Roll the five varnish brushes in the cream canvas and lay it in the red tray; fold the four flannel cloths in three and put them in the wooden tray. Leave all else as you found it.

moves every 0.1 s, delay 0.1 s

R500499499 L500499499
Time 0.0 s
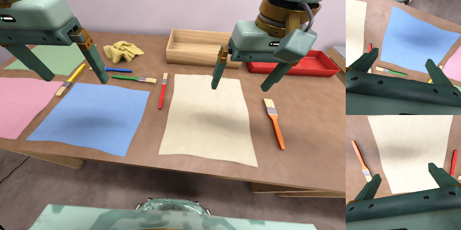C558 R541560302500600499400501507110e607508274 L451551298500600500400500507110e384512274

R500496499 L500497499
R500490498e500493497 L500490498e501485493
R500482498501500500500e499486495 L500481497501500500500e501474489
R500474497e498479493 L500474497e502467487
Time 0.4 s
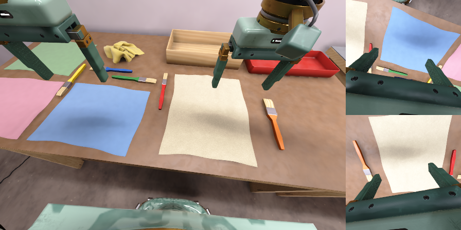C558 R541559302500600499400500507110e607509274 L451550299500600500400500507110e384511274

R500470498e496475492 L500471497e503466488
R500473500e496475492 L500473500e503468489
R500478500e497478493 L500477500e503473492
R500480500e497479494 L500479500e503475493
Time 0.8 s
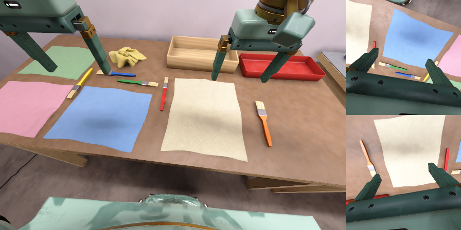C558 R541558308500600500400500507110e606509277 L451549305500600500400500507110e386506274

R500478500e497478494 L500478500e503475493
R500479500e496478494 L500479500500500500500e503474493
R500481500e497479495 L500482500e503475494
R500487501500500500500e497483496 L500487501e502478495
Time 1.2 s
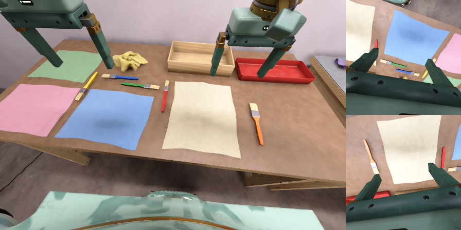C558 R541559313500600500400500507110e605510279 L451550309500600500400500507110e387507276

L500494501499500500500e502488498
Le501497500
L500500501500500500500
R501498500500500500500 L500498500
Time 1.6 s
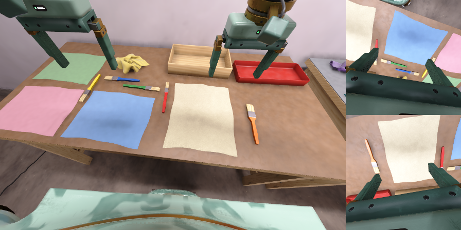C558 R541562315500600500400500507110e605510280 L452552312500600499400500507110e388505277

hold
R500499499
B502498500
B507493500
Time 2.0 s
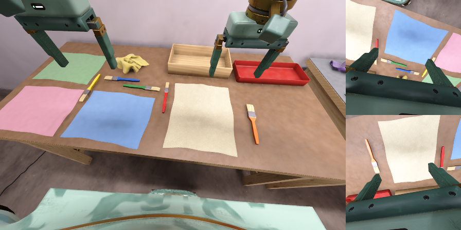C558 R542561315501600500400501507110e605510281 L452552312500600500400500507110e388505278

B512489500
B516485500
B519482500
B521479500
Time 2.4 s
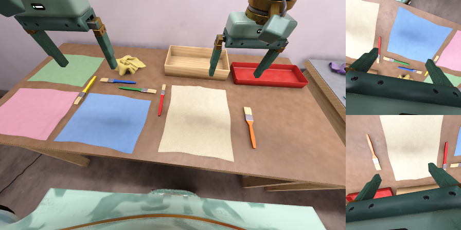C558 R541561315501600500400501507110e604510280 L452552312500600500400500507110e387505276

B523478500
B523478500
B521480500
B519482500
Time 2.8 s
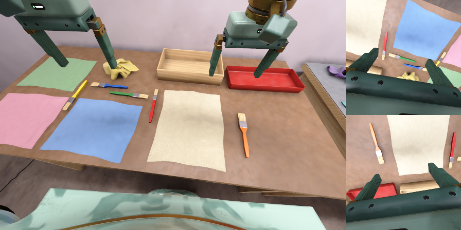C558 R541561315500600499400500507110e605510280 L452552312500600500400500507110e388505277

B515486500
B511490500
B506494500
hold
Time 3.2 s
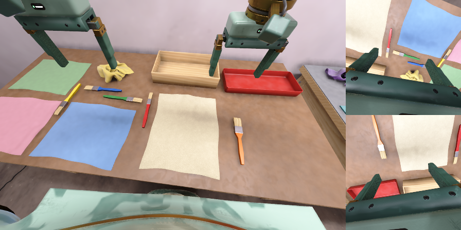C558 R541561315500600499400500507110e604510280 L452552312500600500400500507110e387505277

hold
hold
hold
hold
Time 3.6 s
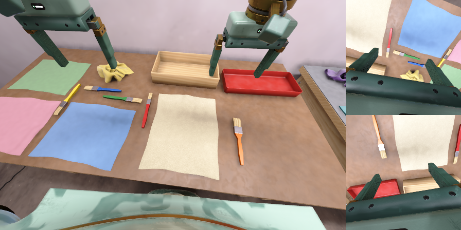C558 R541561315500600500400500507110e605510280 L452552312500600500400500507110e388505277

hold
R498500498500501501500
R494501497499503503500
R491502495497505506500e502501499
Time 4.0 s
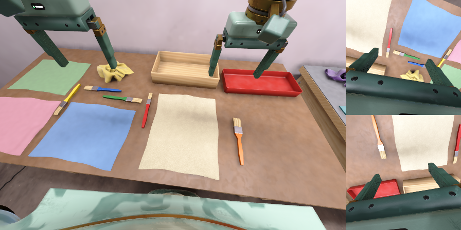C558 R540562315499600499400499508110e605511281 L452552312500600500400500507110e388505277

R487502493496506509500e503501498
R483502490495509511500e503503499
R479501488494511513500e506505498
R476500487492514515500e507505497
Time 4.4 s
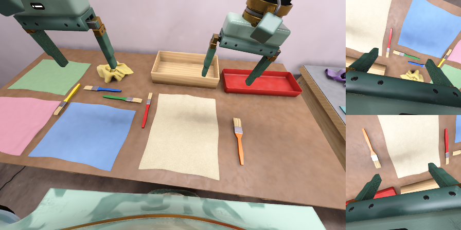C558 R534563311484598493403485521110e606512280 L452552312500600500400500507110e388505277

R472498485489517517500e506506498
R468494483485520519500e508509498
R465489483482523521500e509509497
R464484484478526522500e509508496
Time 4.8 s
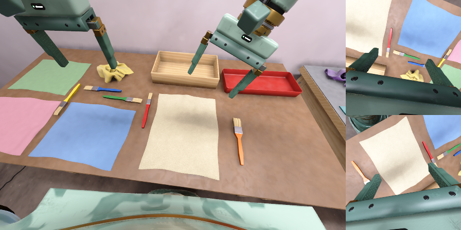C558 R521561305456588483420469551110e609515279 L452552312500600500400500507110e388506277

R463478486474529523500e508510497
R464472490469532524500e510513496
R467466496464534524500e510512495
R471462503459535524500e510511495 Le500500500
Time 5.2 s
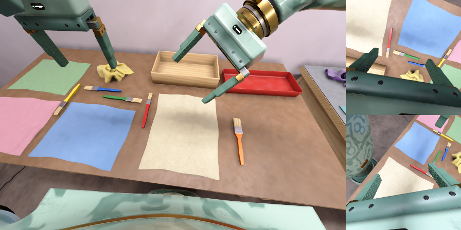C558 R508552301427564479455477586110e611517278 L452552312500600500400500507110e388505277

R476459511454536524500e510511495
R484461521448537524500e510514495
R493463531444537524500e512513493
R503471538441537524500
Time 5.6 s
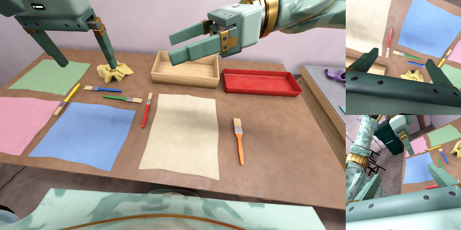C558 R498534309402521498508546589110e616522275 L452552312500600500400500507110e388505277

R512482544438537525500
R521495549436536525500
R529509549436536525500
R535523545436536525500
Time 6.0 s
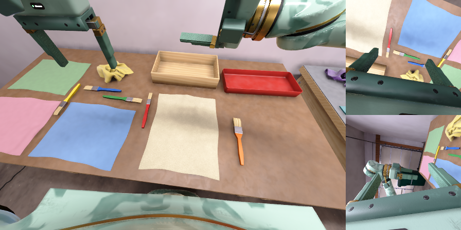C558 R504530326406504533512597523110e619526273 L452552312500600500400500507110e388505277

R540537537437537524500
R544549527439537523500e508508491
R546558515441537521500e507507491
R546562502444538518500e508508491
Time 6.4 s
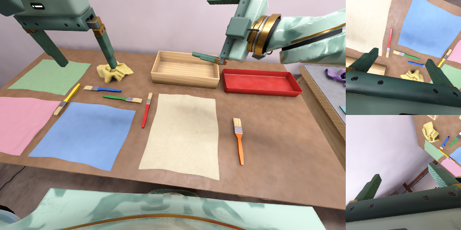C558 R523549340433528569463568437110e624532268 L452552312500600500400500507110e388505277

R545565488447538515500e508508491
R544563477451537512500e505506492
R541559467455536508500e506506492
R538552460458534505500e506505492
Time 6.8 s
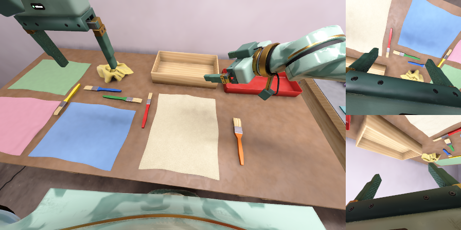C558 R541575333460567563420509440110e627535264 L452552312500600500400500507110e388505277

R535546454462532502500e503504494
R532539452466529499500e504504494
R528531453470526497500e502504496
R525524455473523495500e502504497
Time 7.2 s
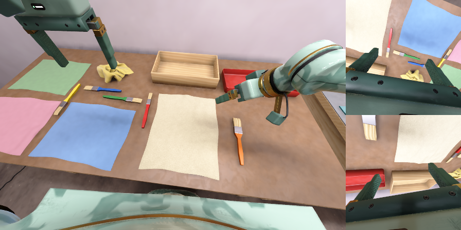C558 R554592314481591536403488480110e629537261 L452552312500600500400500507110e388505277

R522517457477520494500e503503496
R520512461480517494500e501503497
R517509467484514494500e503502496
R513506473487511495500e501502498
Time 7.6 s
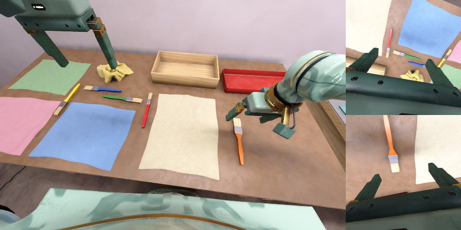C558 R562597300493599514400492506110e630538259 L452552312500600500400500507110e388505277

R510504478490508496500e501501498
R508502484492506497500e500501499
R505501490495503497500
R502500495
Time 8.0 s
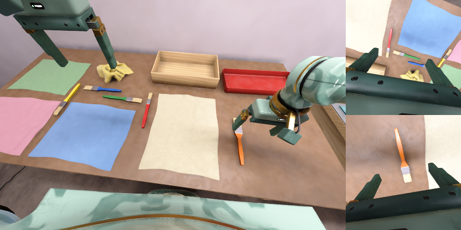C558 R566599291500600501401499517110e631539258 L452552312500600500400500507110e388505277

hold
hold
R500500500500501500495 L500501500500501500495
R500502499 L498505504500504500500
R500504499500500500494 L496511508500508500492
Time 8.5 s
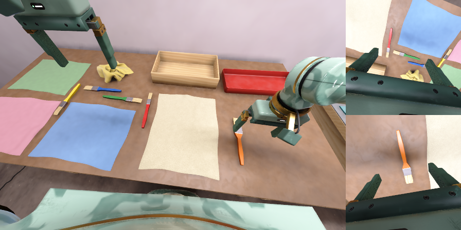C558 R566599291500600500402500518105e631539258 L452552312500600500400500508105e388506278

R500504500 L494514511500513500500
R500504500500500500495 L494516511500517500493
R500504500 L494516511500519500500
R500504499500500500494 L494517512501518500494
